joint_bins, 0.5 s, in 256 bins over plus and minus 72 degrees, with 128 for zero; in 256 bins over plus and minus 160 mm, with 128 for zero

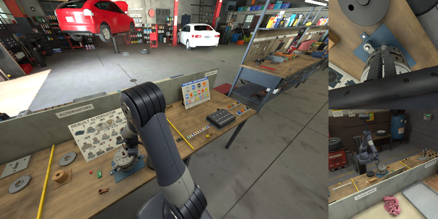R joints -13 35 106 0 39 -53, 424 85 148, 0 0 -100, -91 40 0, 7. Torso joints 584. Base. Camera 15 111 821, 67 -39 -63, -50 -87 0

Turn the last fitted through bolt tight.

128 128 128 128 128 128 51 128 128 128 128
